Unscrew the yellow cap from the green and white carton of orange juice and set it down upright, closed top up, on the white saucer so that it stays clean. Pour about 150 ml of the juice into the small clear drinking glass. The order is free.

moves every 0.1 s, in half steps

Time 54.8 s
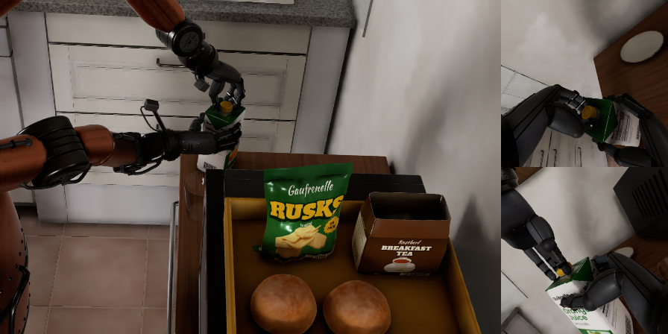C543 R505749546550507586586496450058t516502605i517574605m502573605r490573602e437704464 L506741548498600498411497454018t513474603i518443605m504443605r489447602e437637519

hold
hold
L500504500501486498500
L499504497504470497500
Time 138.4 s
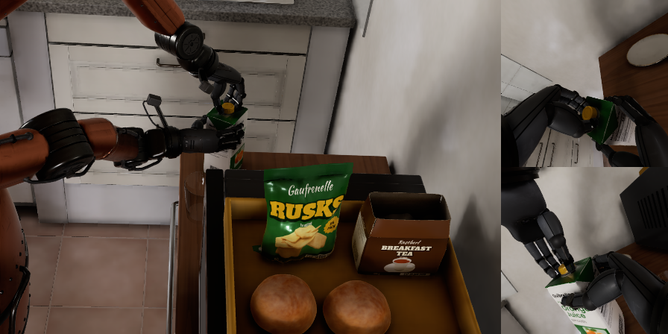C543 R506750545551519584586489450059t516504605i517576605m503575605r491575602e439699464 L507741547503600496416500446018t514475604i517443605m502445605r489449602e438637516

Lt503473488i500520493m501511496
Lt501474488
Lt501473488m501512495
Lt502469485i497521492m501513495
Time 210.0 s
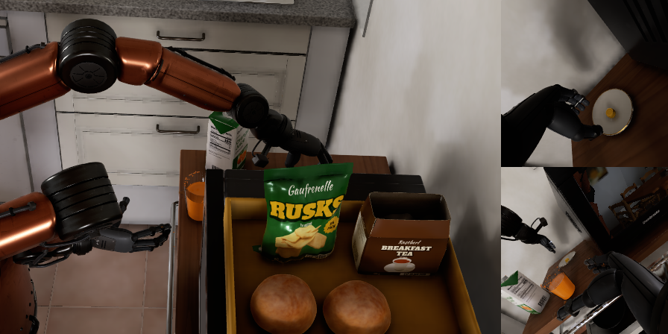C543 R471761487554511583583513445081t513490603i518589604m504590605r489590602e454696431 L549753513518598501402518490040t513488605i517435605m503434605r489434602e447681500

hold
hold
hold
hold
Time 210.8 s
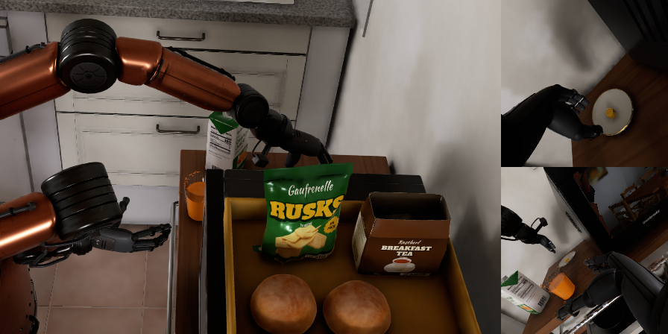C543 R471761487554511583583513445081t513490603i518589604m504590605r489590602e454696431 L549753513518598501402518490040t513488605i517435605m503434605r489434602e447681500

done
